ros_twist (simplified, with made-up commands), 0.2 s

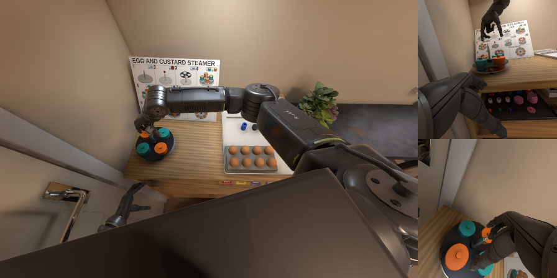R 471 138 152, -7 -1 -100, 52 86 -4, 58, tips 12 -2 105, 17 82 106, 4 54 99, -8 34 56, -18 33 50. L 265 218 8, 27 -57 -78, -96 -9 -27, 81, tips 13 10 103, 18 -89 104, 3 -90 105, -11 -90 102, -24 -88 86. Base. Head -15 60. Camera 116 -16 632, 48 -13 -87, -26 -97 0

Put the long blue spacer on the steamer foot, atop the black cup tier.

right_twist: {linear: {x: 0.000, y: 0.000, z: 0.000}, angular: {x: 0.00, y: 0.00, z: 0.00}}
right_gripper: {position: 0.081}
right_thumb: {thumb_x: 0.000, thumb_y: -0.005, thumb_z: -0.003}
right_index: {index_x: 0.002, index_y: 0.007, index_z: -0.002}
right_middle: {middle_x: 0.005, middle_y: 0.054, middle_z: 0.002}
right_ring: {ring_x: 0.000, ring_y: 0.000, ring_z: 0.000}
right_little: {little_x: 0.000, little_y: 0.000, little_z: 0.000}
left_twist: {linear: {x: 0.000, y: 0.000, z: 0.000}, angular: {x: 0.00, y: 0.00, z: 0.00}}
left_gripper: {position: 0.081}
left_thumb: {thumb_x: 0.000, thumb_y: 0.000, thumb_z: 0.000}
left_index: {index_x: 0.000, index_y: 0.000, index_z: 0.000}
left_middle: {middle_x: 0.000, middle_y: 0.000, middle_z: 0.000}
left_ring: {ring_x: 0.000, ring_y: 0.000, ring_z: 0.000}
left_little: {little_x: 0.000, little_y: 0.000, little_z: 0.000}
cmd_vel: {linear: {x: 0.000, y: 0.000}, angular: {z: 0.00}}
head: {pan: 0.00, tilt: 0.00}
